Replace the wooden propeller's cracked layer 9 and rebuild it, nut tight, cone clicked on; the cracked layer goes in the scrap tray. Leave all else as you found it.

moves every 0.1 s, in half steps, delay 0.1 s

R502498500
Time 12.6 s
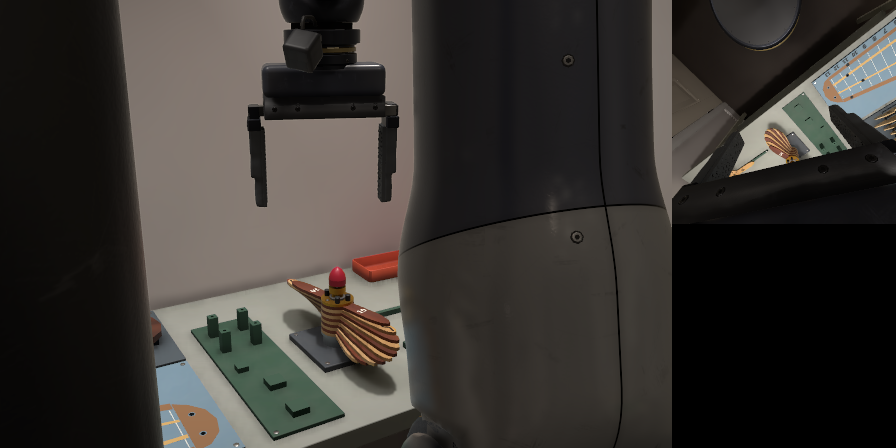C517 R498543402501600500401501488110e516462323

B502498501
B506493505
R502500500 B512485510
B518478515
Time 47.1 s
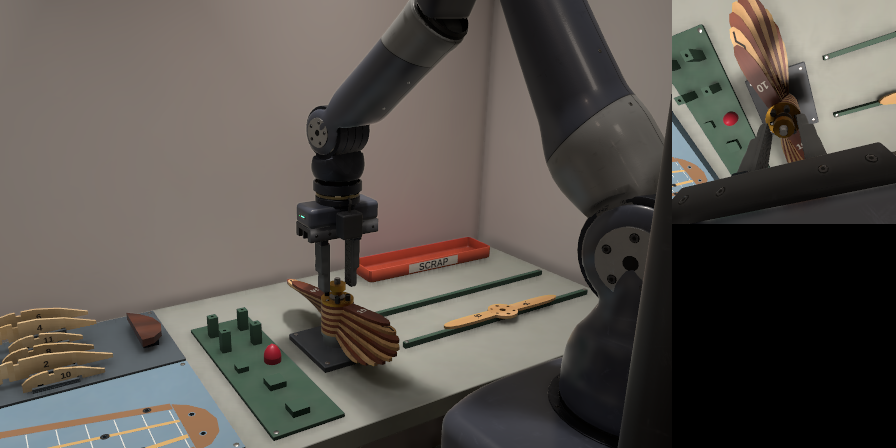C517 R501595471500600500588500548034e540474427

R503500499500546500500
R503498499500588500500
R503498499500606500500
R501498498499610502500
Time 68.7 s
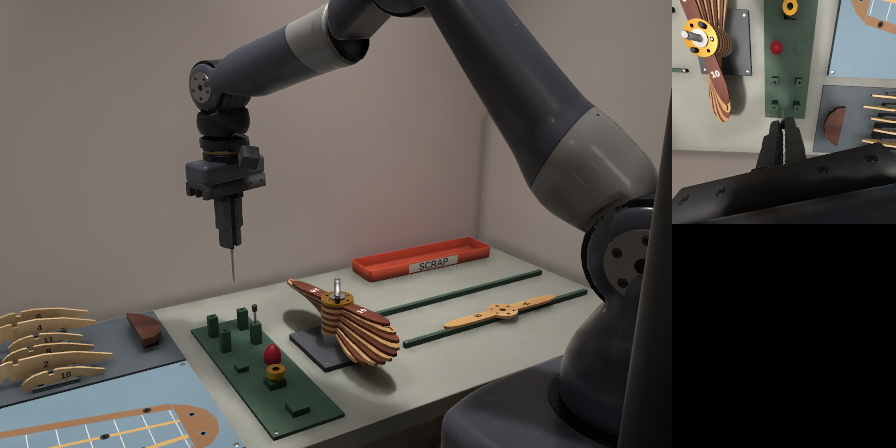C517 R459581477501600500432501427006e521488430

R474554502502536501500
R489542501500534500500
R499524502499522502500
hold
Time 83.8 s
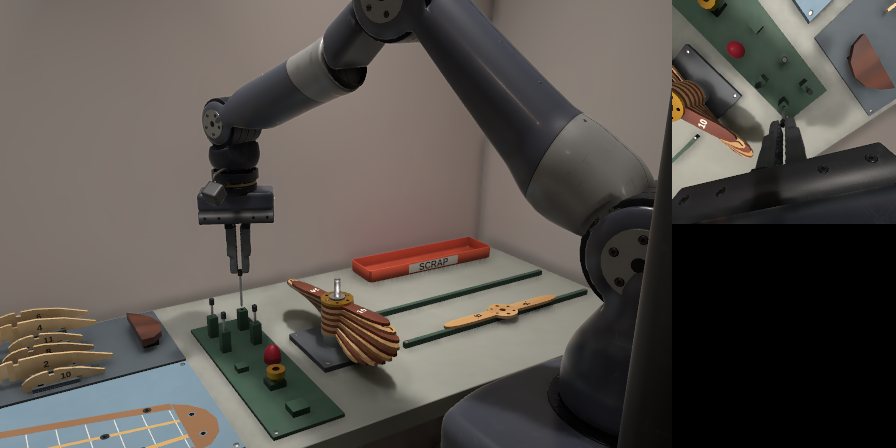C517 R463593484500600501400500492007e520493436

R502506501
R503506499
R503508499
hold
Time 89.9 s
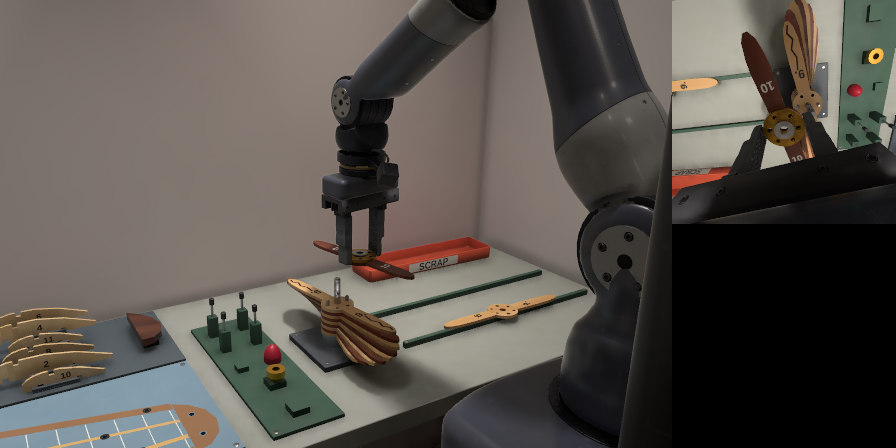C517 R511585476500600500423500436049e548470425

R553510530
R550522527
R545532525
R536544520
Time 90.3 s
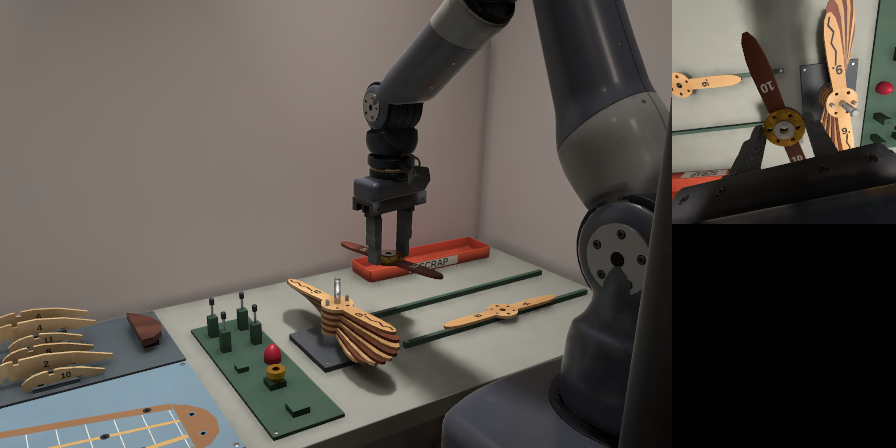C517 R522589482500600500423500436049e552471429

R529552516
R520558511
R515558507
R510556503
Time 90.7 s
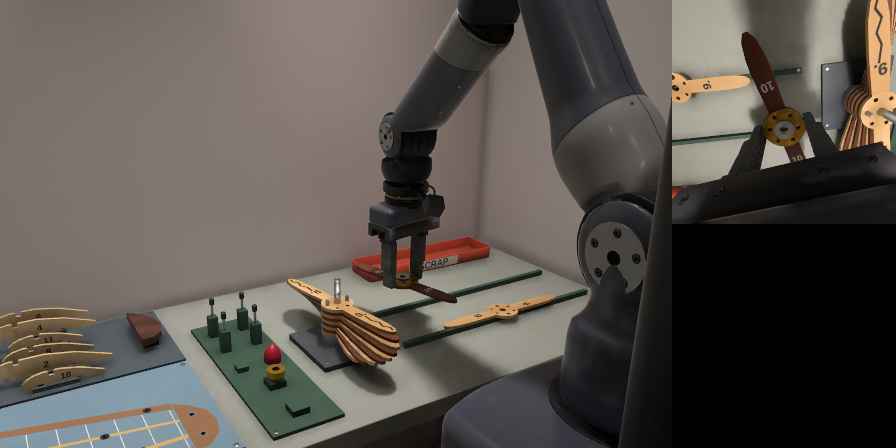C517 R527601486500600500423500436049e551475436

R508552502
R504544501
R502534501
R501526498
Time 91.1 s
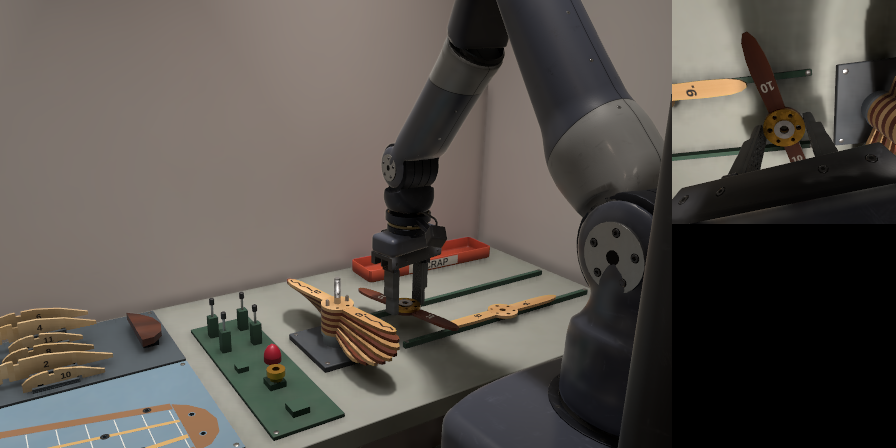C517 R529611486500600500423500436049e548481444

R501522498
R501514498
R502510501
R503506499
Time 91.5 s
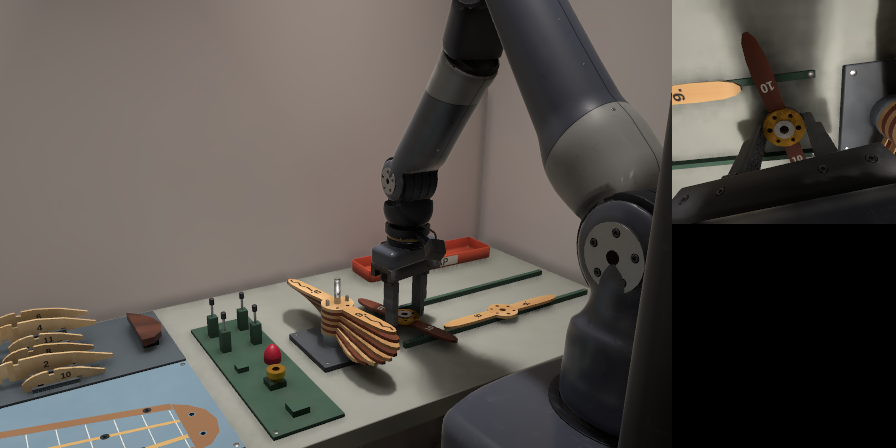C517 R529616486500600500423500436049e547484447

hold
hold
R501500498500500500513
hold
hold
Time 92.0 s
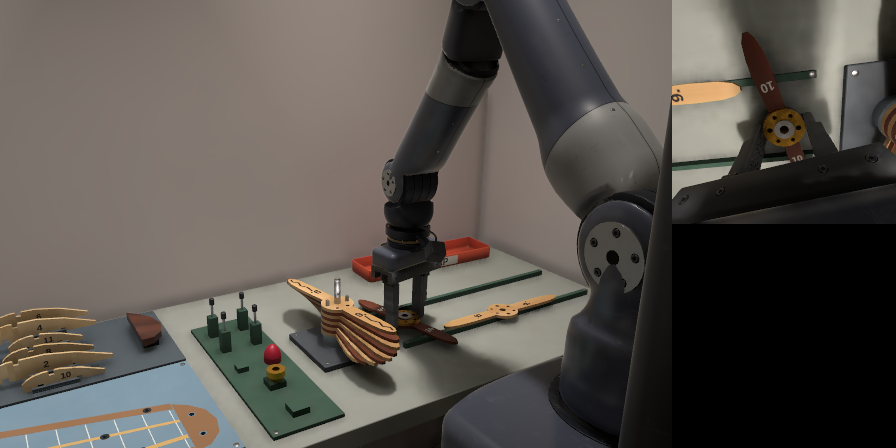C517 R529616486500600500423500436050e547485447

hold
hold
hold
R502478501
R501454498500500500473
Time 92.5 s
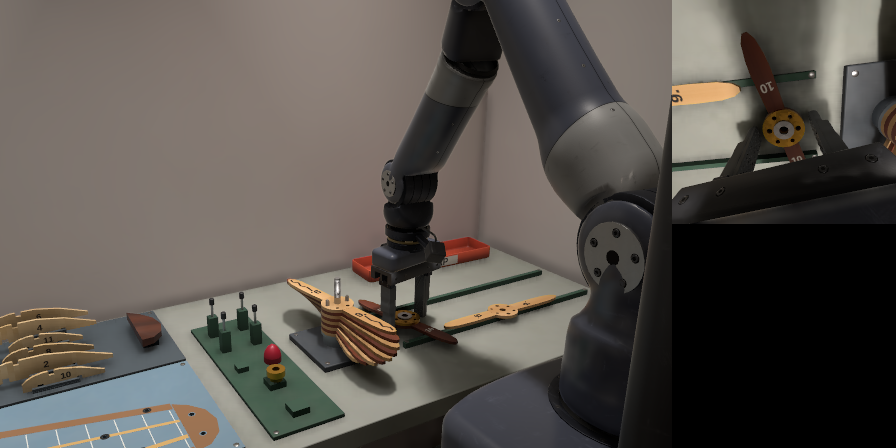C517 R529616486500600500423500436062e547485447

R499430496
R494418492
R485410481
R472412468
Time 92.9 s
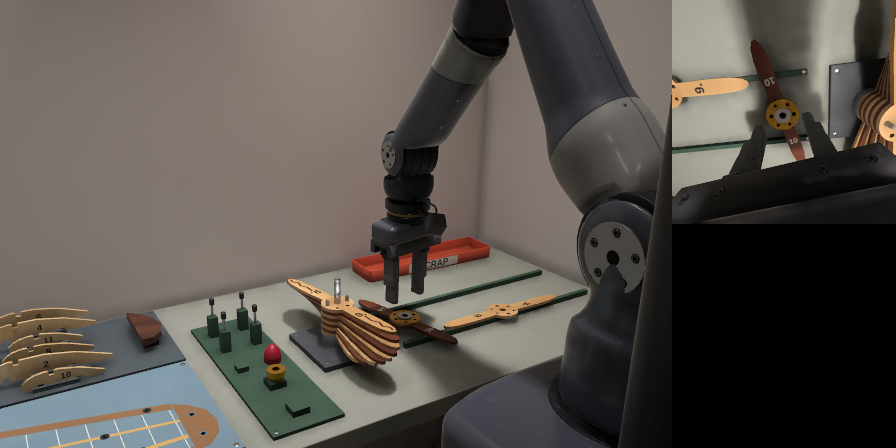C517 R528603485500600500423500436043e550477439

R458434449500498500500
R443460435
R435484427
R437504429
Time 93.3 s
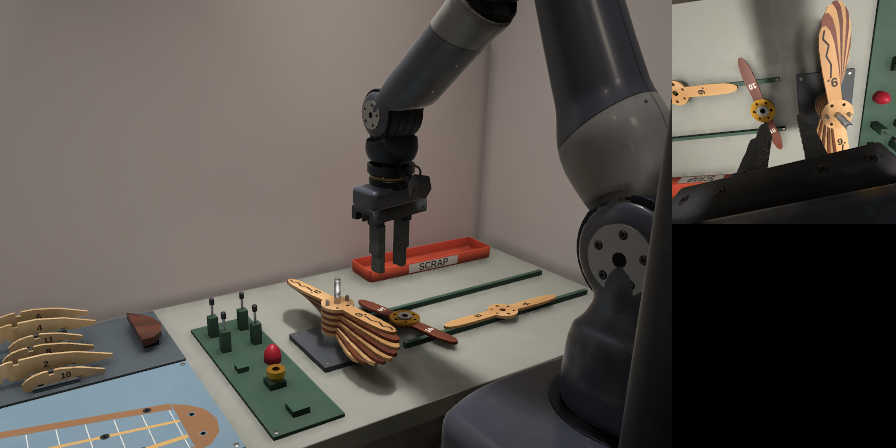C517 R519589475500600501423501436035e551470425

R451528444
R470544463
R487542483
R497530497
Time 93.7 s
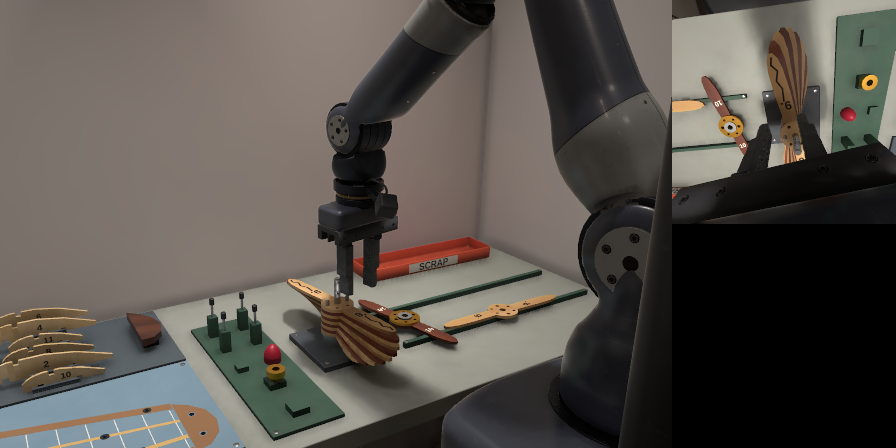C517 R508594463501600501423501436035e544471423

R502524501
R502520501
R503516499
R503512499
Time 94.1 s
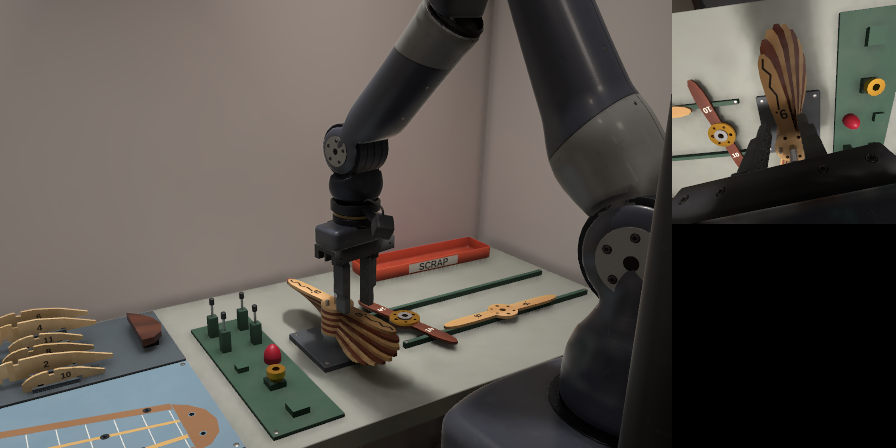C517 R507600463500600501423501436035e541473426

R503506499
R502502501
hold
R500498500500498500480
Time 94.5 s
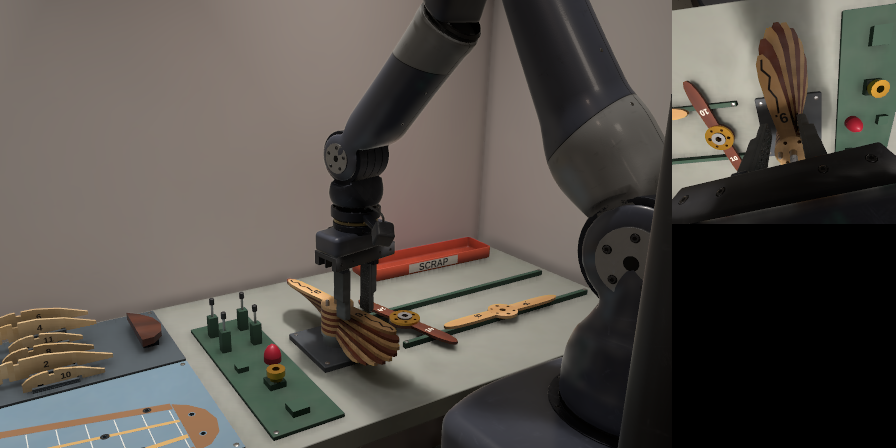C517 R507602463500600501423501436035e540474427

hold
hold
hold
hold
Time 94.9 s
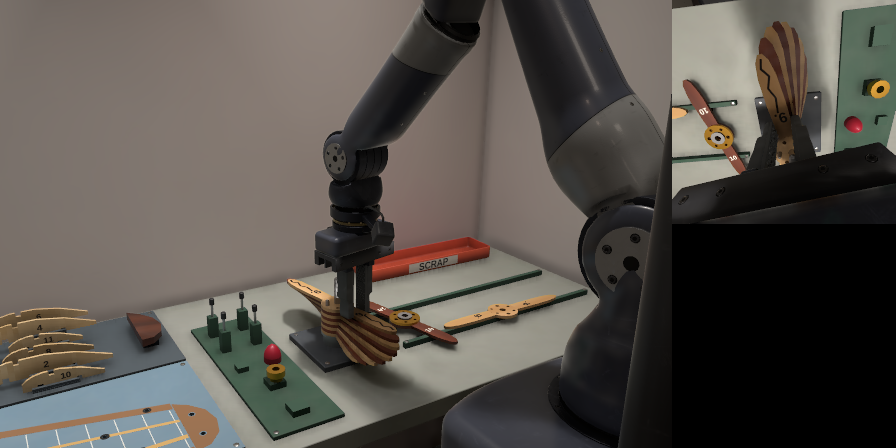C517 R507602463500600501424501435020e540474427

hold
R502500501499502502493
R502500501499502502504
R503498499500500500500
hold
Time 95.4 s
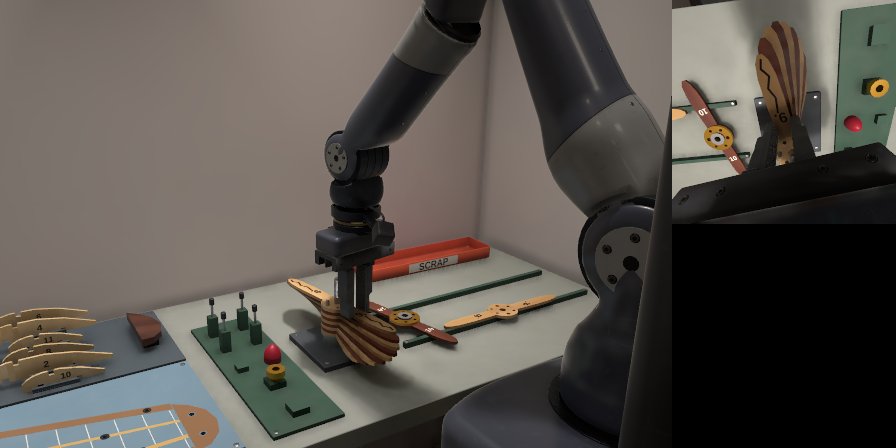C517 R507602463500600500423500436020e541474427

R502500501
hold
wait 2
R503488499
R503476499
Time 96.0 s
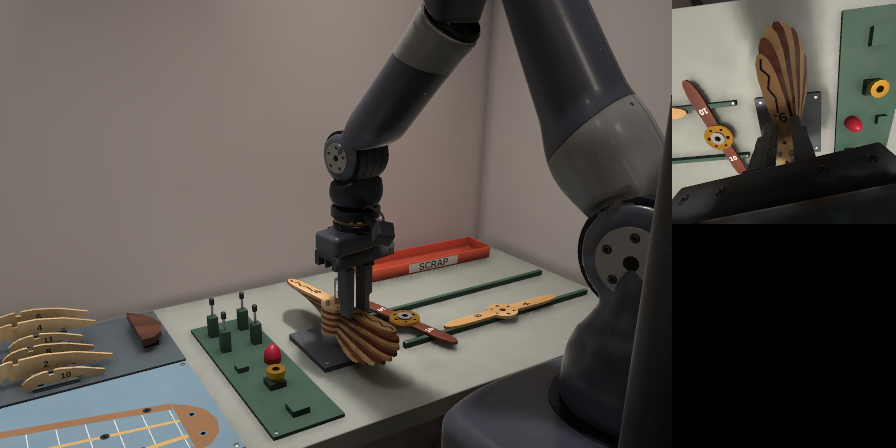C517 R507602463500600500424500435020e540474427

R503466499
R502458501
R502450501
R503446503500498500500
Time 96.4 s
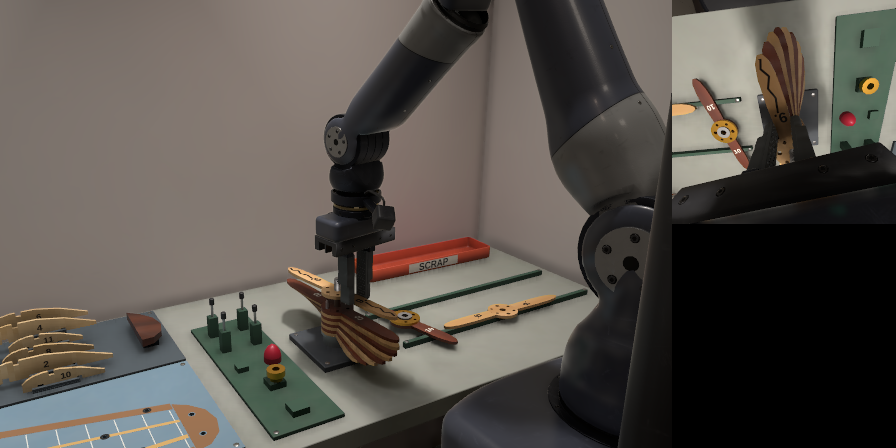C517 R507595463500600500424500435020e544471423

R515454530500486500500
R529468560502474501500
R541484582502468501500
R544494592502468501500
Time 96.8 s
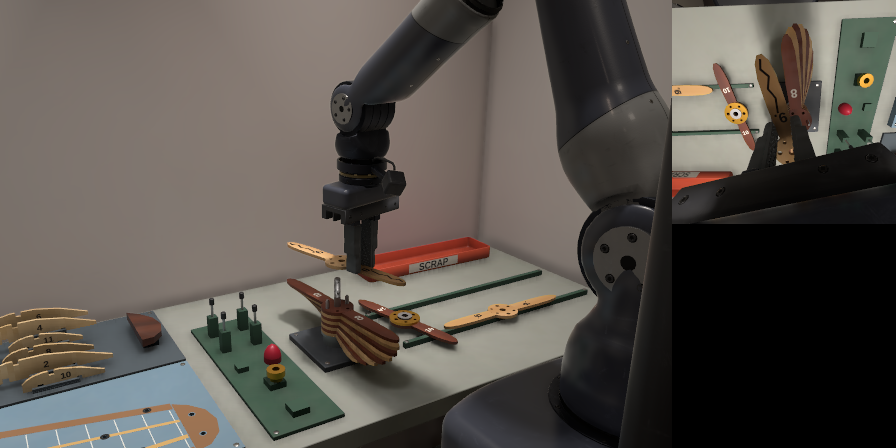C517 R509586467500600501428500430020e549469421

R547500597502468501500
R547500597502468501500
R547500597503468499500
R547500597504468499500
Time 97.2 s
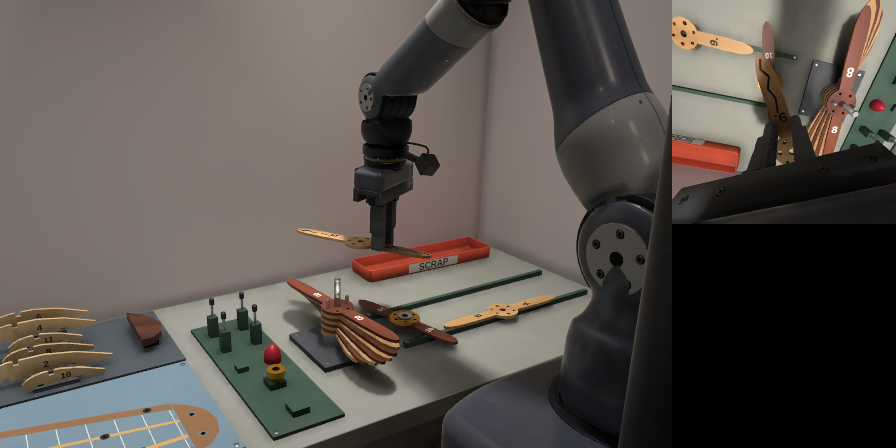C517 R519585487499600501447500415020e552473432

R548500599504466501500
R548498599502466501500
R547498597503468499500
R547500597504468499500
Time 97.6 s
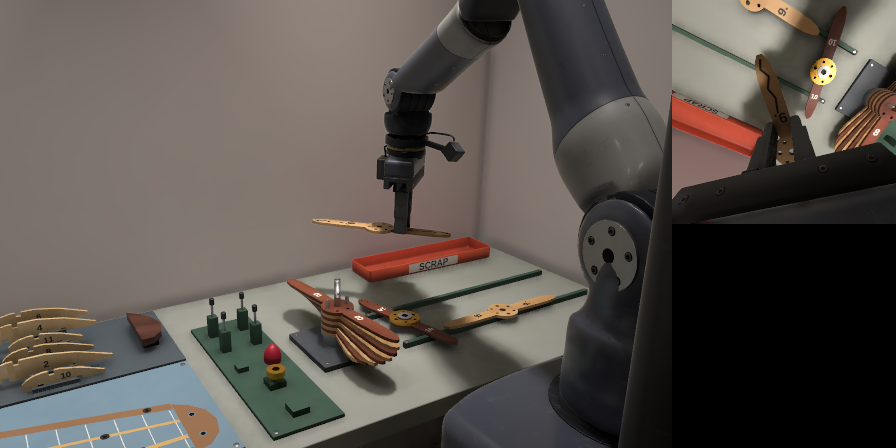C517 R530585511498600502473501404020e555479444

R545500596504468499500
R547502597504466499500
R547508597504466499500
R545514594504468501500
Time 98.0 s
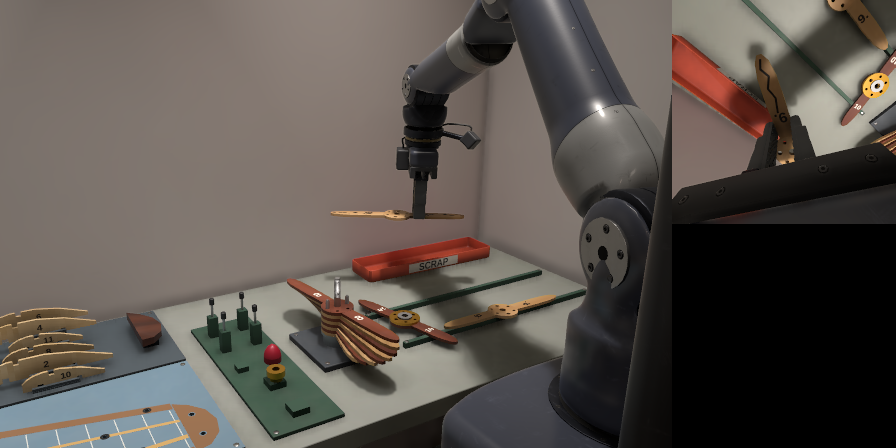C517 R540585533498600503497503400020e558490456

R544526592502468501500
R541540587503468499500
R536560577504468499500
R527574559504468499500
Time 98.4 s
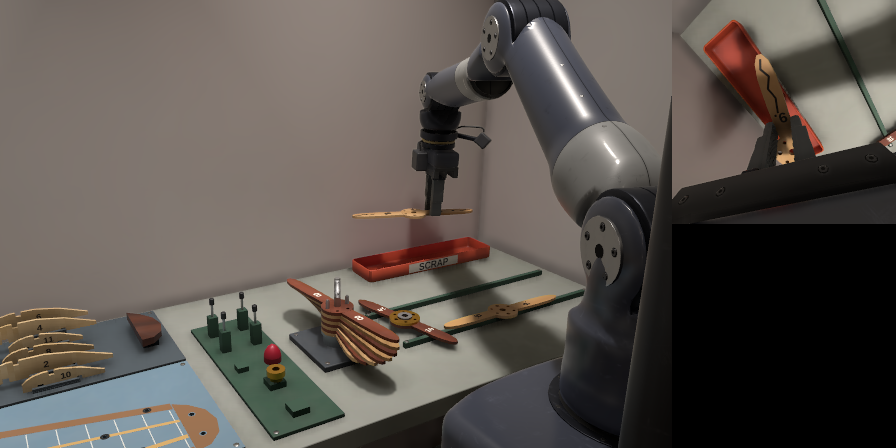C517 R550592553498600503521504402020e562508470

R517576537504468499500
R507566519504470499500
R502538507504480499500
hold
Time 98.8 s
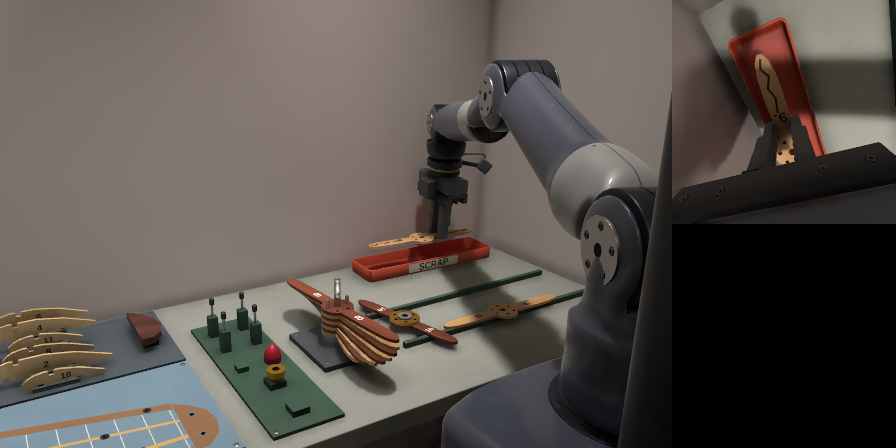C517 R554607562497600505544506410020e564526478

R501496498
hold
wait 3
R499498497
hold
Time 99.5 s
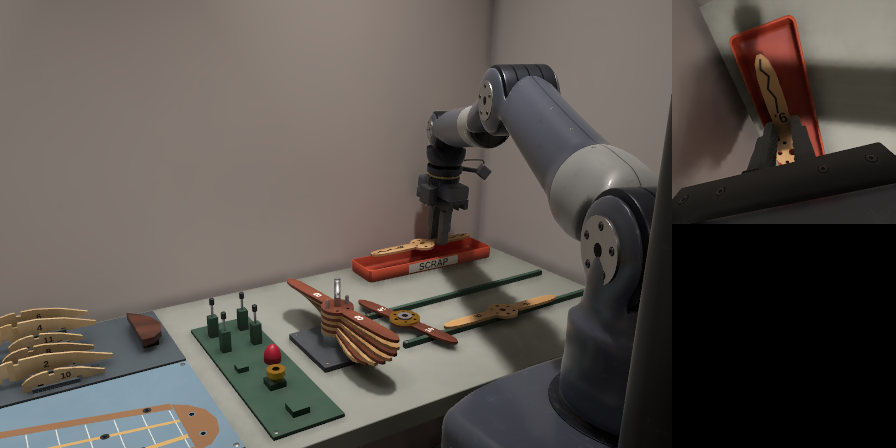C517 R554609562497600506547507412020e564526478

hold
hold
R501514496
R502528494
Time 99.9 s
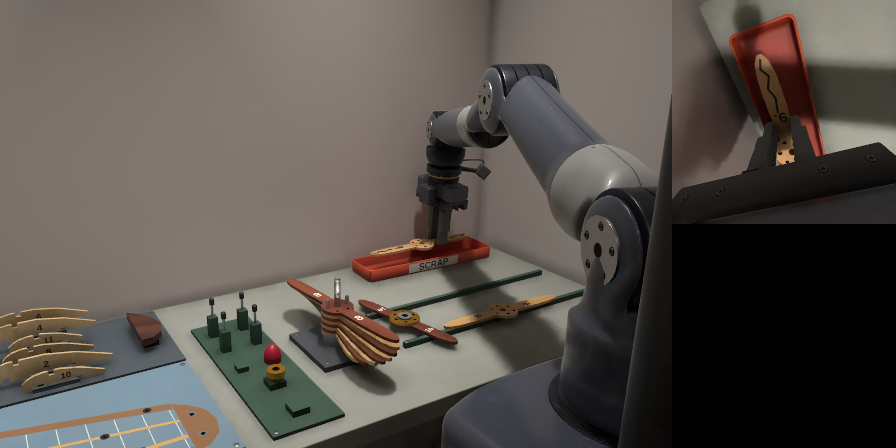C517 R554609562497600506547507412020e564526478

R502534492
R504526495
R503520497
R501514498
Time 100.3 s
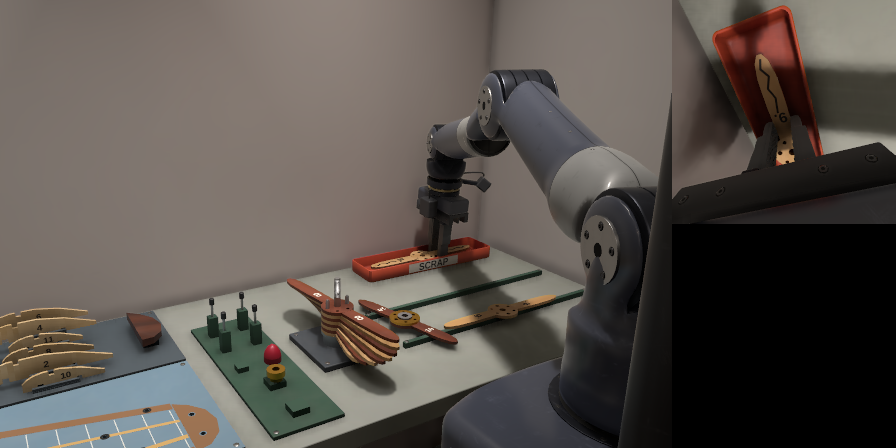C517 R555616561497600506547507412020e564528478

hold
R501500498
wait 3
R501500498
hold
hold
R501500498500500500510
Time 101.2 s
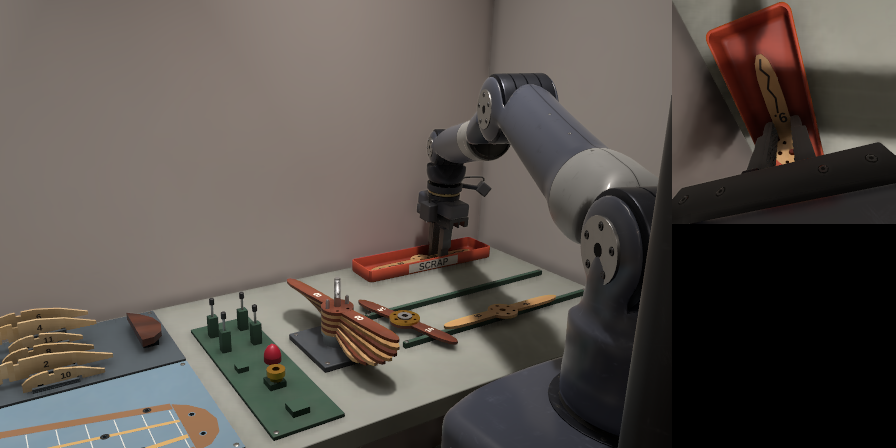C517 R555617561497600506547507412020e564530479

R501500498500500500506
hold
hold
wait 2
R501468498
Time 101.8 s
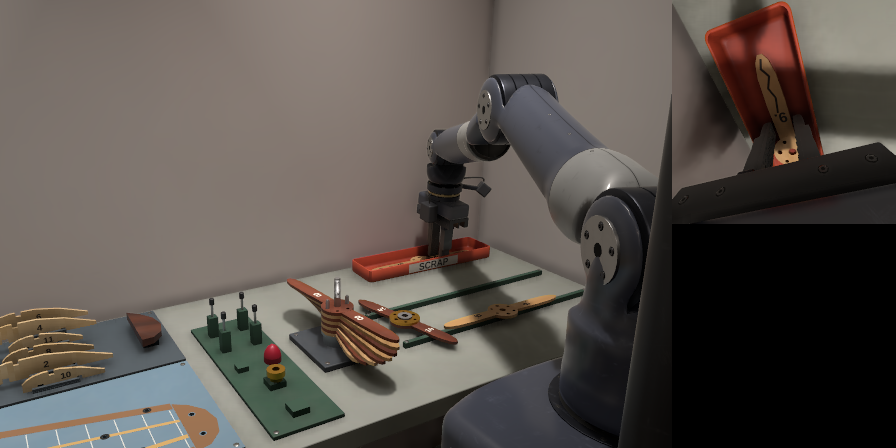C517 R555618561497600506547506412026e564530479

R502442494500500500535
R507438471
R515454442498500499500
R520472418
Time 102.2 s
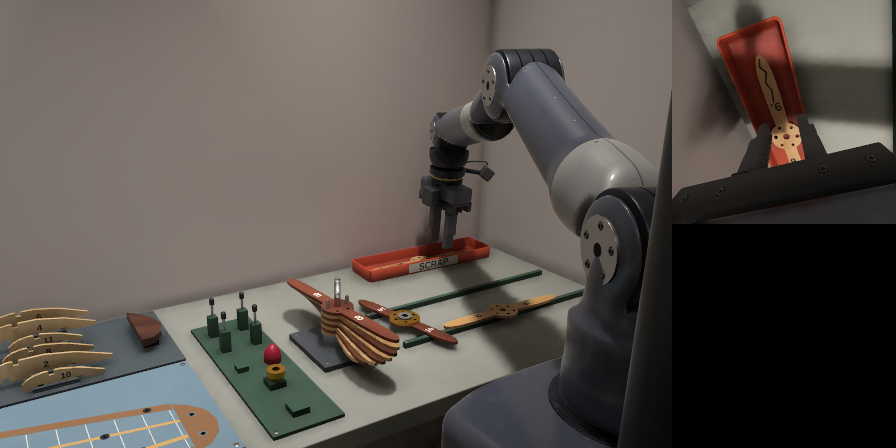C517 R556608557497600506547506412039e565521476

R524490405496500499500
R525498397
R525500397
R525500395496500499500
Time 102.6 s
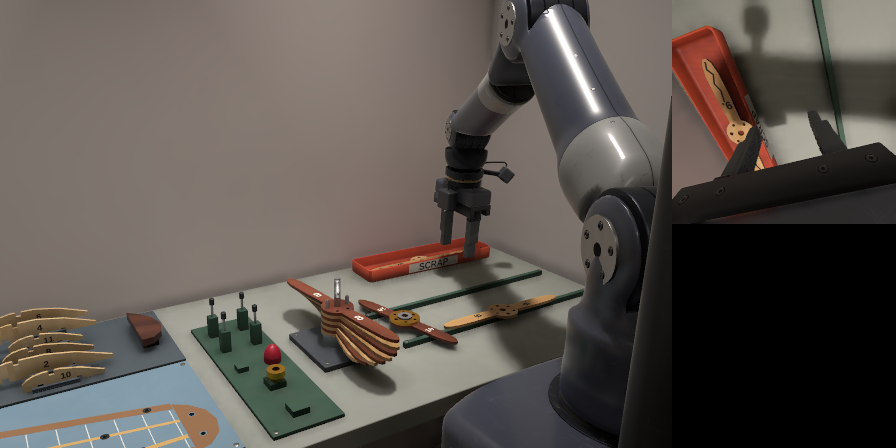C517 R560606537498600504547505412061e567501467

R525500397
R525500395497500497500
R527498395
R526502399496500499500
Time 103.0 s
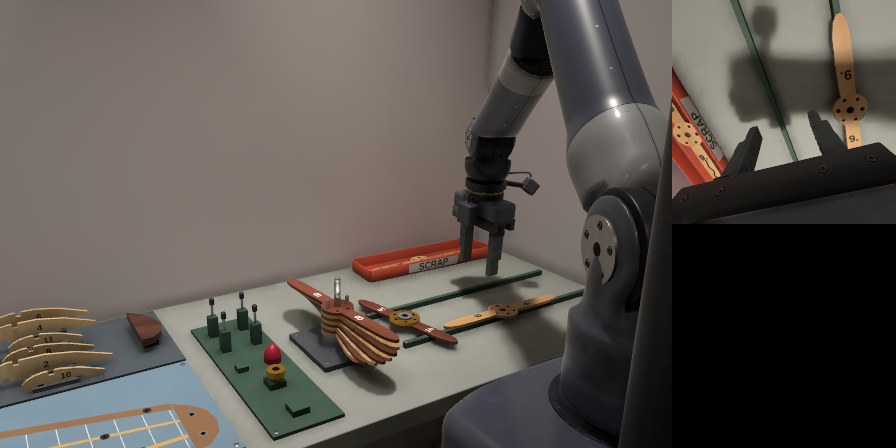C517 R565606515499600503547503412061e569487456

R526508401
R519524422496500499500
R513536447
R506528475
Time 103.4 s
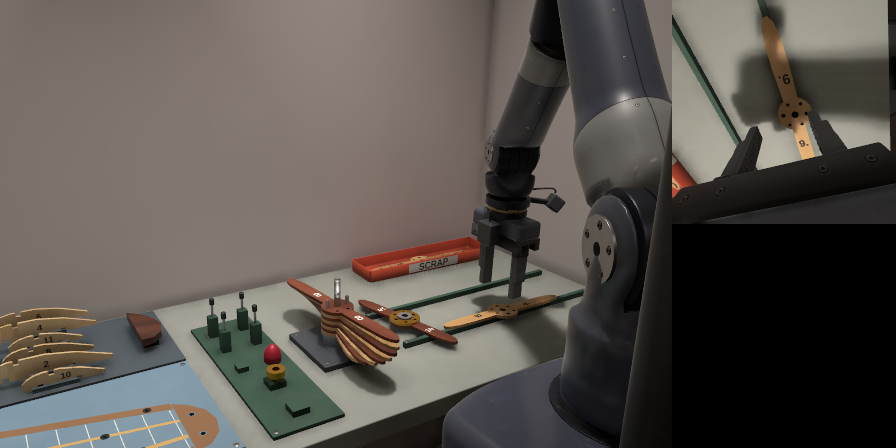C517 R570609497499600501547501412061e572480448

hold
hold
hold
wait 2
R502502501
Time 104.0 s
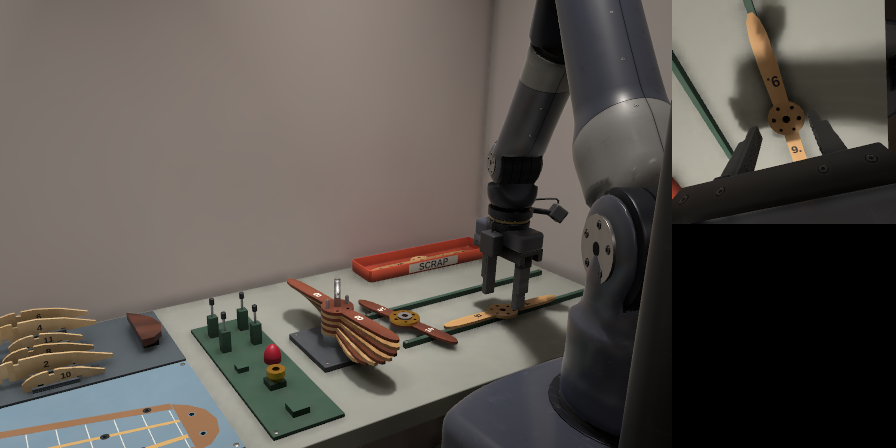C517 R570612495500600501547501412061e572481450

hold
R500500500
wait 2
R501510496498500499500
R502520494497500497500
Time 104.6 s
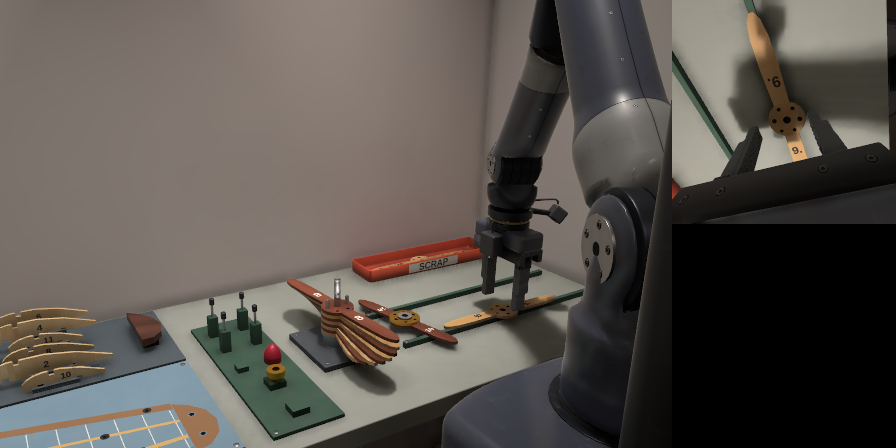C517 R570612495500600500547501412061e572481450

R502522494497498497500
R501516496498498499500
R501508498498500499500
hold
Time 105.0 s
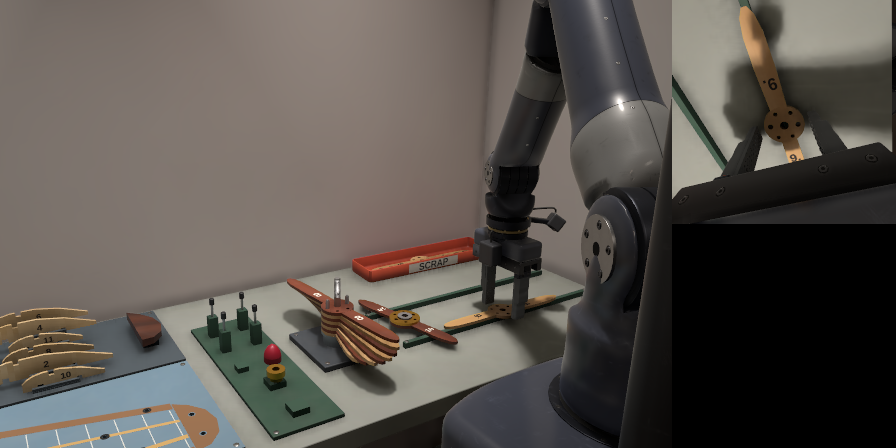C517 R570616494501600498547498412061e571484453

hold
R501498498500500500483
hold
hold
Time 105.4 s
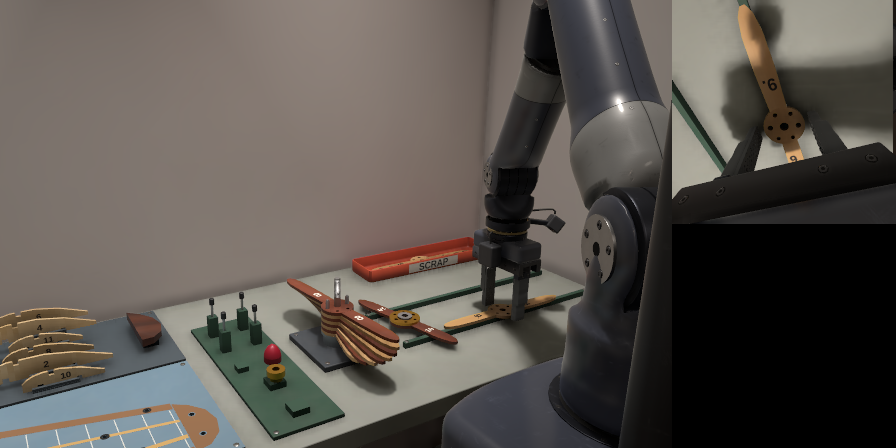C517 R570616494501600498547497412059e571484453

hold
hold
hold
R502480501502500501493
R500458500504500501504
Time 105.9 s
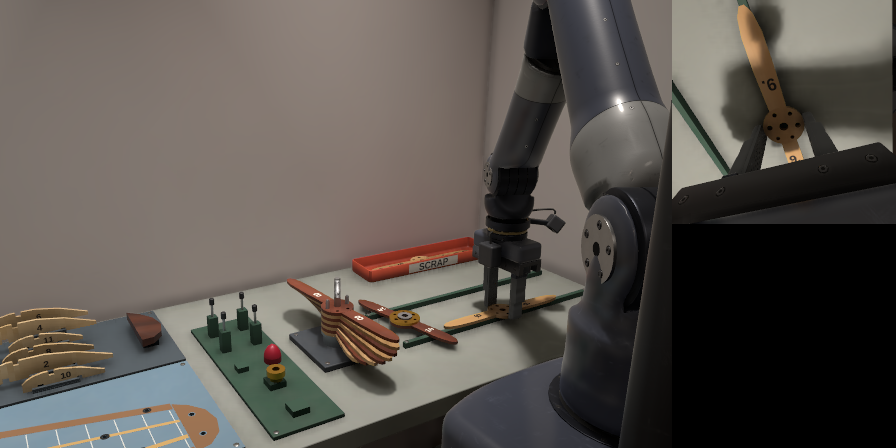C517 R570616494501600498547497412049e571484453

R501438498503500503500
R499428497503502503500
R495426496502516501500
R487432494500530500500
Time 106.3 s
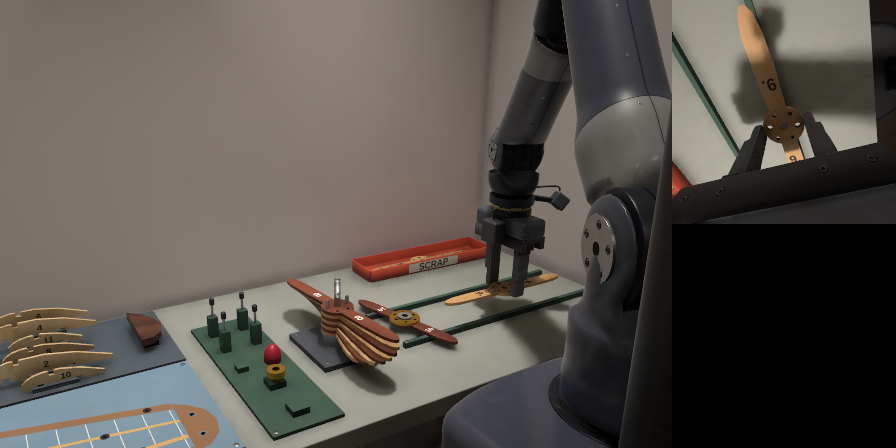C517 R570604494500600500547500412049e572477444

R470436488500534500500
R453444483500536500500
R438456478498536499500
R428468475497536501500
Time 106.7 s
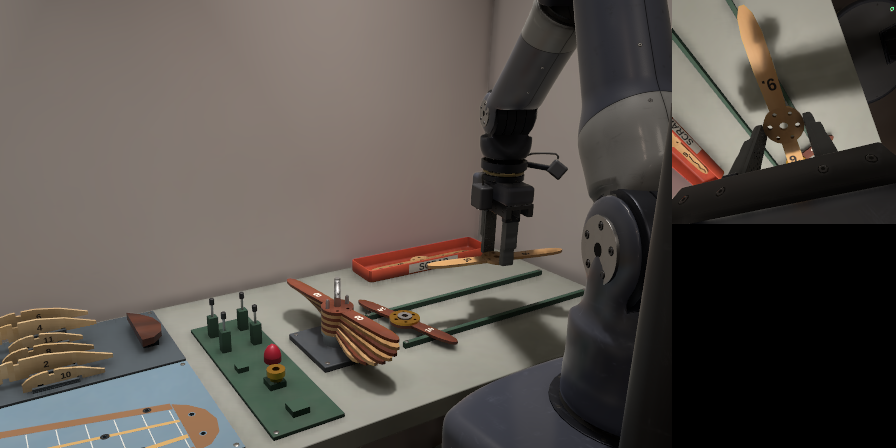C517 R564591492500600501524501403049e570470434

R425480472499536502500
R423490471499536502500
R423494473500536500500
R421498470500538500500
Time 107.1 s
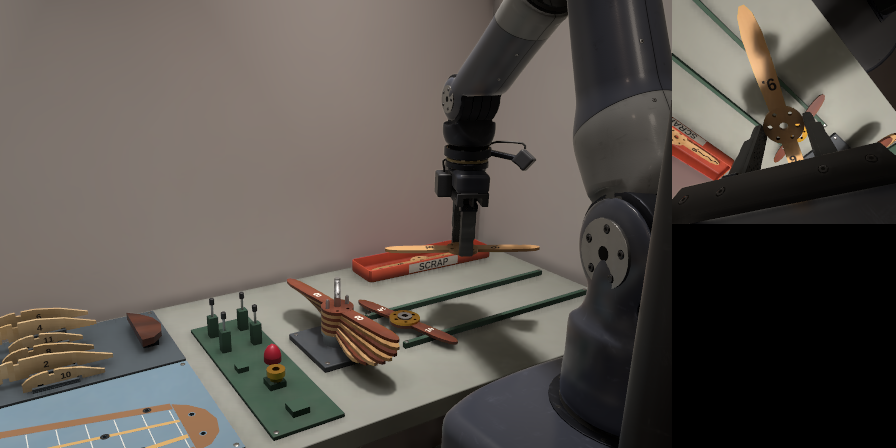C517 R548586487500600500497500400049e564468428

R423500471499536502500
R423500471499536502500
R424498474499536502500
R423498473500538500500
